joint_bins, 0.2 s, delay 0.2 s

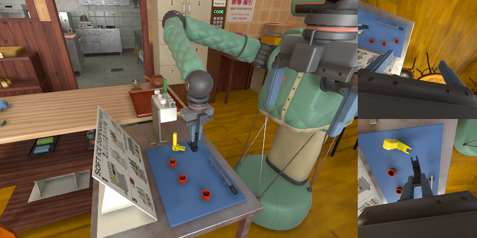R joints 110 20 -111 106 -76 71 -12, 690 73 109, 1 0 -100, -100 -5 -1, 17. L joints 135 61 -115 108 114 -98 44, 673 389 366, 0 0 -100, 0 100 0, 110. Torso joints 445. Base. Camera 993 564 519, -37 -78 -50, -91 42 1

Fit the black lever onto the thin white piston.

131 142 133 143 127 133 89 0 128 128 128 128 128 129 128 255 130 128 128 128
